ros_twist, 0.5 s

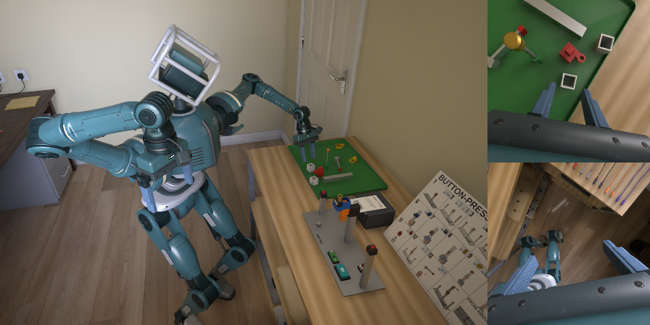R 328 -351 437, 0 0 -100, 0 -100 0, 110. L 317 479 68, 32 -15 -94, -44 -90 -1, 44. Base. Camera 824 -741 916, -49 67 -56, 82 57 -4

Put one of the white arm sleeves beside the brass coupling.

right_twist: {linear: {x: 0.000, y: 0.000, z: 0.000}, angular: {x: 0.00, y: 0.00, z: 0.00}}
right_gripper: {position: 0.110}
left_twist: {linear: {x: 0.020, y: -0.006, z: -0.055}, angular: {x: -0.01, y: 0.01, z: 0.02}}
left_gripper: {position: 0.044}
cmd_vel: {linear: {x: 0.000, y: 0.000}, angular: {z: 0.000}}
